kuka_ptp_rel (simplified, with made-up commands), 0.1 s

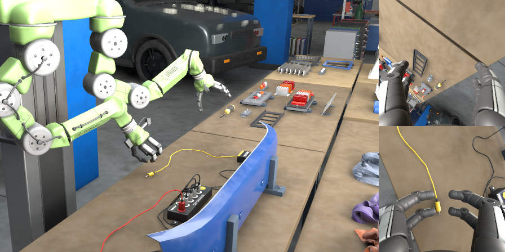R joints -64 -47 67 86 139 90 -125, 308 135 63, 44 34 -83, 88 -37 31, 23, tips 18 -20 131, 18 20 131, -18 20 131, -18 -20 131. L joints 60 -15 71 66 147 105 116, 351 664 177, 28 50 -82, -80 -35 -49, 126, tips 18 74 147, 18 -74 147, -18 -74 147, -18 74 147. Torso joints 745. Base. Camera 1043 -1250 705, -37 88 -31, 92 40 2

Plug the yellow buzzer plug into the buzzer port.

R: PTP_REL {A1 1.94, A2 0.81, A3 0.70, A4 -1.50, A5 2.95, A6 1.62, A7 -4.83}
R: GRIP(23.8)
